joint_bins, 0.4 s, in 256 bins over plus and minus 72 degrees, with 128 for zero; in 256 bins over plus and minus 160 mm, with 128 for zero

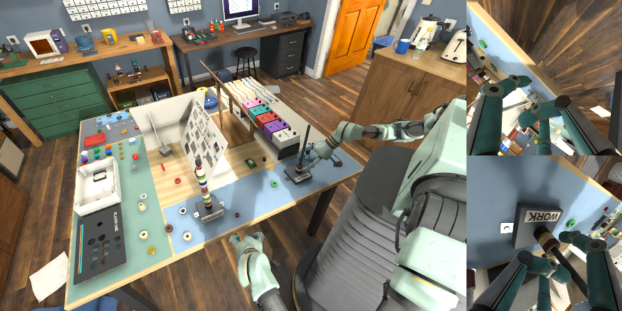R joints 17 44 -38 125 64 -76 22, 433 -142 69, 43 47 -77, 47 61 64, 51, tips 0 29 102, 31 18 147, -31 18 147. L joints -8 59 -7 114 88 -60 -11, 419 332 66, 47 -46 -76, -54 53 -65, 50, tips 0 -29 103, 31 -17 147, -31 -18 146. Torso joints 418. Base. Camera 198 604 857, 49 -52 -70, -76 -64 -5

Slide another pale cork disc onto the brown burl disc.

120 139 133 134 129 136 125 92 128 128 128 128 128 128 128 128 128 154 122 119 101 136 120 122 90 128 128 128 128 128 128 128 128 128 128 128 128 128
